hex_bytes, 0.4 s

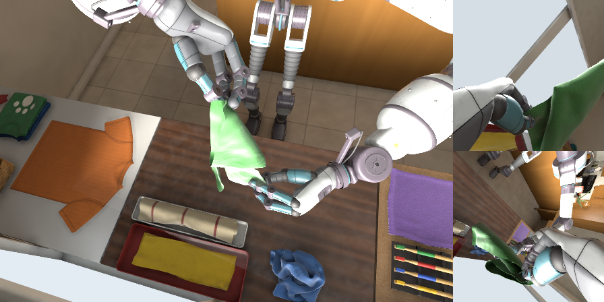R -27 385 286, 31 52 -80, 69 46 57, 0, tips 22 50 153, 31 65 155, 6 59 154. L 33 628 226, -93 22 29, 32 14 94, 0, tips 23 -49 154, 32 -64 155, 6 -57 153. Base. Camera 1812, -6 89 45, 100 7 0

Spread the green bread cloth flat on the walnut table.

86C7F380F8A98E4B00FF180080080080080080080080080084984F5C0A036608D7FFF800800800800800800800800800800800800
